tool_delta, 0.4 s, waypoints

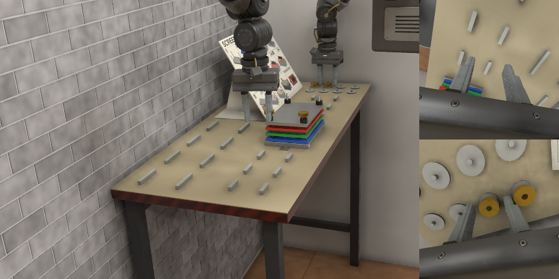R 411 546 2023, 0 100 0, -84 0 54, 45. L 86 427 1297, 0 100 0, -97 0 26, 44. Base. Camera 569, -3 35 94, 100 9 0

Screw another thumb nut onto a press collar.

R500500504500500500481
